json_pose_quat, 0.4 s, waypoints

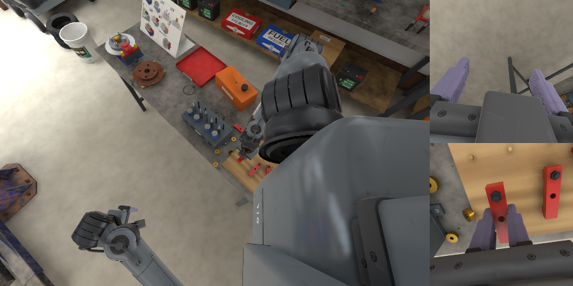R 37 -381 75, 0 0 -100, -77 64 0, 21. L 463 -7 301, 0 0 -100, 0 -100 0, 94. Base. Head -85 68. Camera 165 -57 1021, 3 -37 -93, -100 -9 0
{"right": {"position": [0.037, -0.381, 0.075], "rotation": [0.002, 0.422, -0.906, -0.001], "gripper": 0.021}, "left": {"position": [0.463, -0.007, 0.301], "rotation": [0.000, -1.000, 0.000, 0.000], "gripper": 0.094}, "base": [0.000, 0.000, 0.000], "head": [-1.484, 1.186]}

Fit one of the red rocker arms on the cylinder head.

{"right": {"position": [0.133, -0.462, 0.169], "rotation": [0.003, 0.423, -0.906, -0.002], "gripper": 0.000}, "left": {"position": [0.463, -0.008, 0.302]}}
